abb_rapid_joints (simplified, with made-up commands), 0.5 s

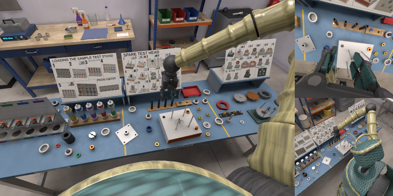R joints 129 45 28 118 -78 -51 66, 637 -300 272, 0 -1 -100, -22 -98 1, 49. Torso joints 839. Head -16 48. Camera 126 -23 886, 64 -19 -74, -28 -96 0
MoveAbsJ [129.1,45.1,27.6,118.0,-77.9,-51.4,66.3], v10, fine, tool0;
g_MoveTo 49.5;
Set_torso [839.0];
Set_head [-16.3,47.9];

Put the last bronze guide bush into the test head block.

MoveAbsJ [121.3,33.1,33.5,117.0,-79.1,-46.2,74.1], v300, fine, tool0;
